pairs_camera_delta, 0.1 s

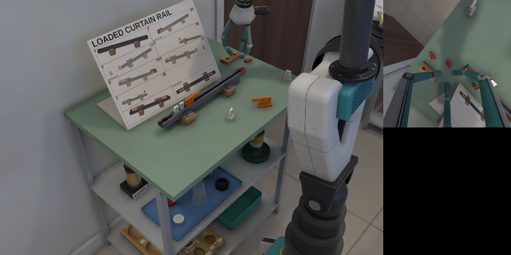R 167 -272 1481, -1 65 76, -51 65 -56, 30, tips 0 -22 199, 19 10 200, -18 11 200. Camera 864, -4 -75 -66

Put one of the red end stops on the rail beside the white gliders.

position x=+32 y=-18 z=+39 rotation rx=+1.1 ry=+15.5 rz=+19.1 grip=+1 thumb thumb_x=+0 thumb_y=+0 thumb_z=+0 index index_x=+0 index_y=+0 index_z=+0 middle middle_x=+0 middle_y=+0 middle_z=+0
